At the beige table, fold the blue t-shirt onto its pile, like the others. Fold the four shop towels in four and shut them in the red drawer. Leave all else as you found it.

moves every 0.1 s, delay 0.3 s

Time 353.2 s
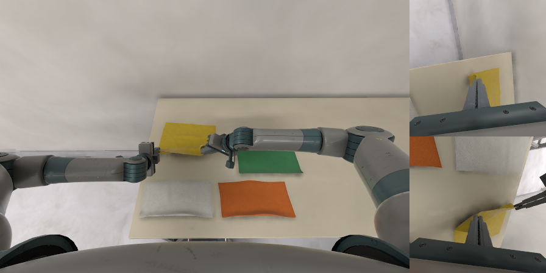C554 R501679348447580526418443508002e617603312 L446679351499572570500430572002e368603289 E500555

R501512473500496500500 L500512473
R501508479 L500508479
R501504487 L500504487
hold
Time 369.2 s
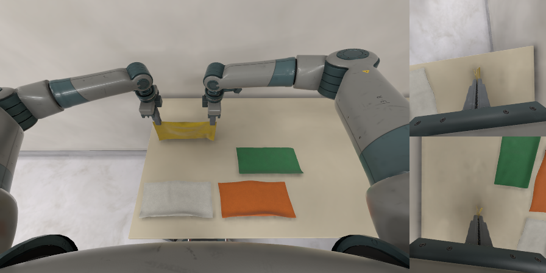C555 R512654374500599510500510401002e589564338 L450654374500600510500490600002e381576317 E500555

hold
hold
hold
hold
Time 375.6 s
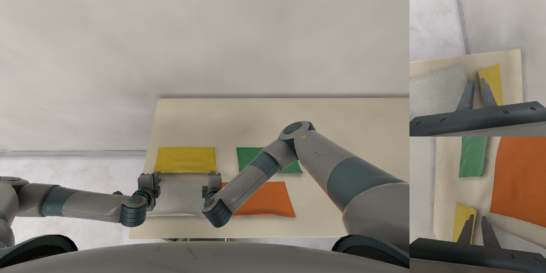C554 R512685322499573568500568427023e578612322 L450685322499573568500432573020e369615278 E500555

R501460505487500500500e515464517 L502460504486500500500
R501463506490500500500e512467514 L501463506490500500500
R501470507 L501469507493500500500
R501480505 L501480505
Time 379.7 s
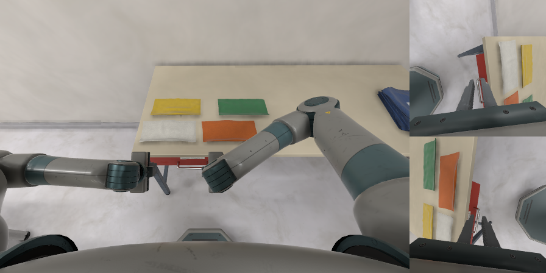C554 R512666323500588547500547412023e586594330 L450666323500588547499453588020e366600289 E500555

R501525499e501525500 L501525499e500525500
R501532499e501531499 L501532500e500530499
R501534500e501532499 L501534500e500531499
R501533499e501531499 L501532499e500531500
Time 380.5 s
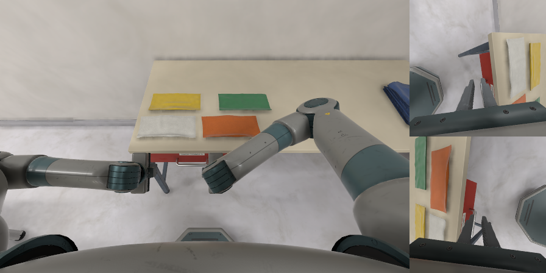C554 R512668323500588547500547412023e586593330 L450668322500588547499453588020e366600289 E500555

R501528499e501528500 L500528499e500528501
R501528499e501528500 L500528499e500529501
R501528499e501528501 L501527499e500529501
R501524499e501527501 L501524499e500528502
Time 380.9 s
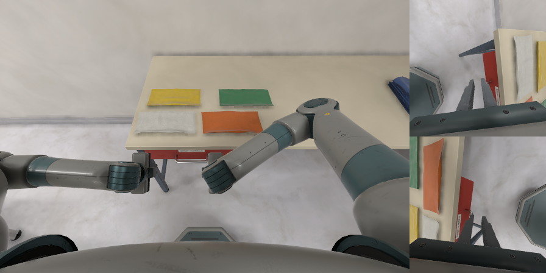C554 R512668323500588547500547412023e586594330 L450668322500588547499453588020e366600289 E500555

R501518499e500521502 L501517499e500522502
hold
hold
hold
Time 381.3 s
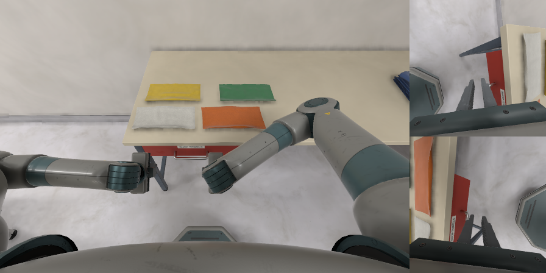C554 R512667323500588547500547412023e586593330 L450667322500588547499453588020e366599289 E500555

hold
R503496499499502501500 L502501500
R507491500499505502503 L504500501500501499503
R513482501497509503500 L507500502500502498500
R518475503496513504504 L510499503500502496500
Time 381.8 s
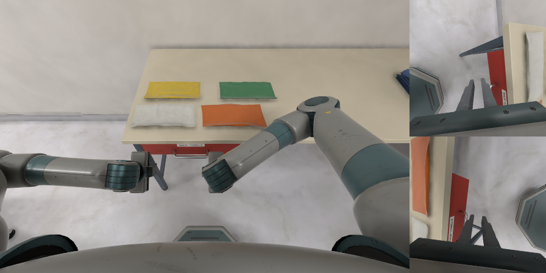C554 R512666323500588547500547412023e586594331 L450666322500588547499453588020e366600290 E500555

R524468506495518506500 L512500504500503495500
R527463509494522507503 L515500505499503494500
R529462513493524507500 L516501506499503494500
R529463516493525507503 L517501507499503494504
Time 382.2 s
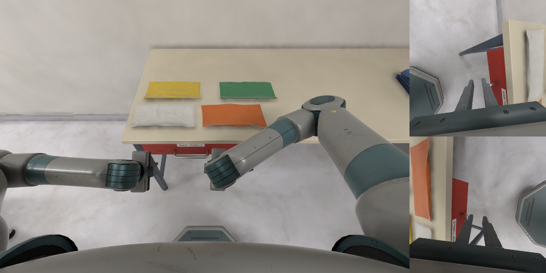C554 R515662323501590544493544411028e590592330 L452666323502588547500453588023e366600290 E500555

R526467518494526508500 L517502508500503494500
R524471520494526508503e532480493 L517502508500504494500
R521478522494526508500 L518502508500504494500
R518484524494526507500 L518502509499503494500
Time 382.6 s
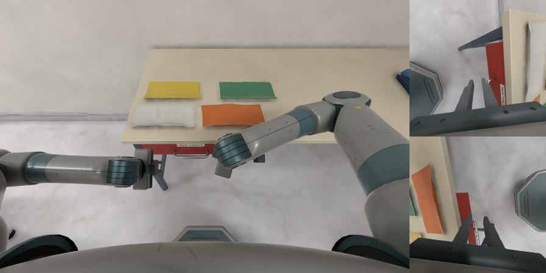C554 R523651327504593537469537412034e600587329 L456666325509588546499454589027e366599290 E500555

R516490527495526507500 L518503510499503494500
R514493530495526507505 L518504510499503495503
R513495535495526507500 L517505510499503495500
R512496539495526507503 L517506511499503495500
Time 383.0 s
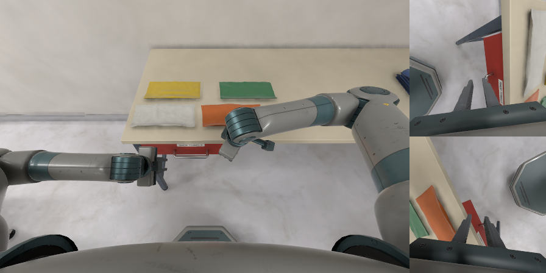C554 R530643333505595530443528423037e609581327 L461667328516588545500454589027e367600291 E500555

R512497544496526507500 L518506511499502495500
R510497549496526508503 L518507512500502495500
R510497554496526507500 L518508513500502495500
R509497557496526507503 L518509513499502495500
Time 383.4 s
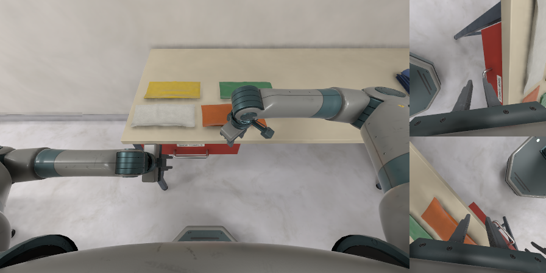C554 R534642344506597523422519440045e614580325 L466669331522588543500456590030e368600292 E500555

R508497561497526507500e490496507 L518510514499502495500
R506498563497526507500e485495510 L518510514499502495500e509502509
R504498562497524506500 L516510513499502496500
R503498556498521505503 L514508512499502496500
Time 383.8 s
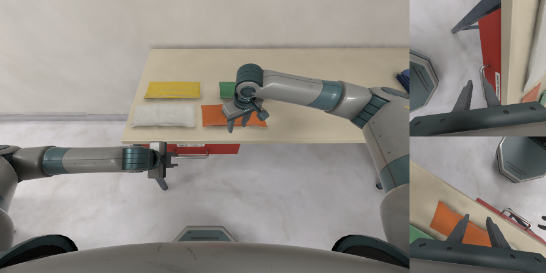C554 R536641359504599516408510463051e615580324 L471672335527587542500456590030e370602294 E500555

R502498545499517504500 L511507509
R501499533500513503500 L509505507500501498500
R501499520
R500499510
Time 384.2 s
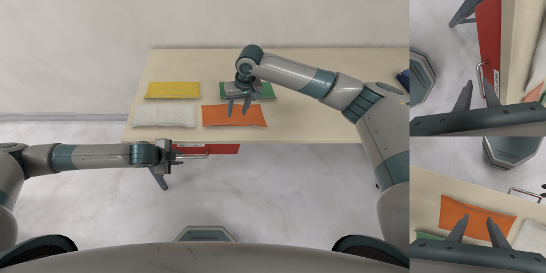C555 R538641378501599511401502488054e610579327 L477675339532586540500458591030e373603296 E500555

hold
hold
hold
R501499499500500500500
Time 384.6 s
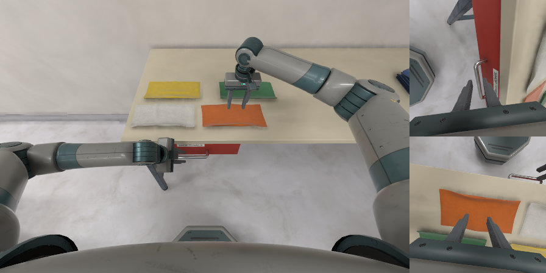C555 R538641387500599510400500499054e606579329 L479676341534585540500458591030e375603297 E500555

hold
hold
L499499499
R500499499
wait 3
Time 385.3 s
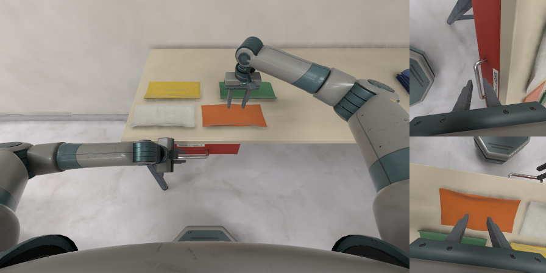C555 R538641387500599510400500500054e606578329 L479676341534585540500458591030e375603297 E500555

L501502501
L503506502
L505511505
L507516507
L509519509
L510519509
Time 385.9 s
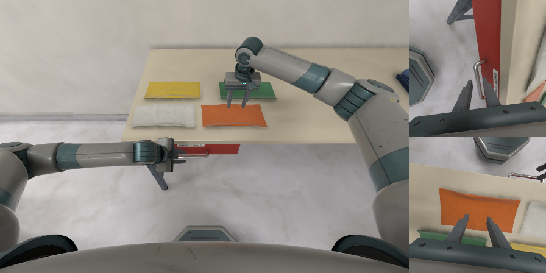C555 R538641387500599510400500500054e606578329 L479677342534585540500458591030e375603297 E500555

L509517507
L506513505
L504508503
hold
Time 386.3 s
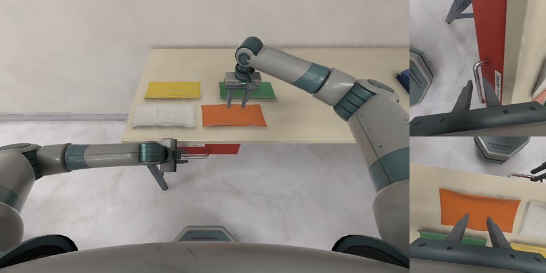C555 R538641387500599510400500500054e606579329 L481682344534585540500458591030e378606298 E500555

hold
L500499500500501500490
L500499499
hold
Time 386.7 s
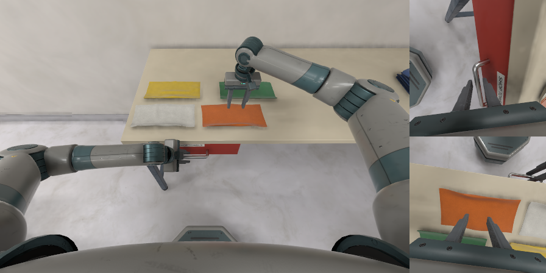C555 R538641387500599510400500500054e606579329 L483686346534585540500458591030e380608298 E500555

hold
hold
L500499499500500500490
hold
